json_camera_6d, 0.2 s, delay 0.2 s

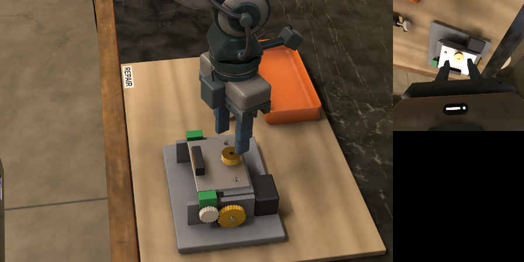R 52 6 952, 1 74 67, 51 57 -64, 42. Base. Camera 784, 0 -74 -67
{"arm": {"position": [0.052, 0.006, 0.952], "rotation": [0.859, -0.347, 0.377, 0.513, 0.572, -0.640], "gripper": 0.042}, "base": [0.000, 0.000, 0.000]}

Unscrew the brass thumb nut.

{"arm": {"position": [0.052, 0.008, 0.955], "rotation": [0.857, -0.351, 0.378, 0.516, 0.570, -0.639], "gripper": 0.042}, "base": [0.000, 0.000, 0.000]}
